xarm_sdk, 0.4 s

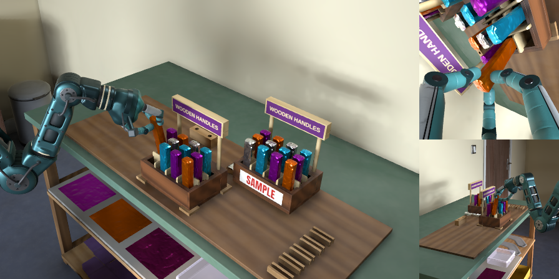R 575 39 207, 61 34 -71, -74 58 -35, 21, tips 0 -23 151, 10 6 150, -20 12 151. Base. Camera 436 -1001 834, 23 80 -55, 96 -26 2
arm.set_servo_cartesian([574.9, 39.1, 207.4, -153.6, 37.3, -111.4])
arm.set_gripper_position(123)
arm.move_thumb(0.0, -22.6, 150.9)
arm.move_index(9.5, 5.5, 150.2)
arm.move_middle(-20.3, 11.7, 150.9)
base.move(0.0, 0.0, 0.0)

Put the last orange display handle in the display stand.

arm.set_servo_cartesian([582.4, 42.9, 202.5, -156.5, 34.5, -113.1])
arm.set_gripper_position(36)
arm.move_thumb(-1.0, -11.5, 145.9)
arm.move_index(9.8, 4.1, 150.0)
arm.move_middle(-8.2, -2.3, 143.6)
base.move(0.1, 0.0, 0.0)
